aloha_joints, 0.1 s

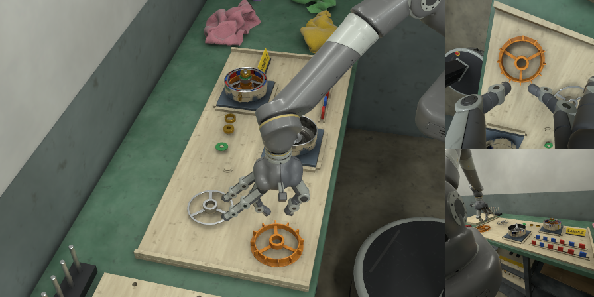R joints -65 43 3 83 -19 63 14, 305 585 111, 0 0 -100, 79 61 0, 32, tips 0 -29 176, 30 124 158, 0 26 178, -30 125 157. Torso joints 807. Camera -224 1376 1174, 49 -56 -67, -78 -62 -6
[-1.141, 0.754, 0.048, 1.448, -0.337, 1.100, 0.248, 0.21, 0.000, -0.029, 0.176, 0.030, 0.124, 0.158, 0.000, 0.026, 0.178, -0.030, 0.125, 0.157, 0.807]

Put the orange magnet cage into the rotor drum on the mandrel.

[-1.178, 0.843, 0.051, 1.371, -0.339, 1.086, 0.284, 0.35, 0.000, -0.040, 0.176, 0.030, 0.125, 0.157, 0.000, 0.038, 0.178, -0.030, 0.125, 0.157, 0.807]
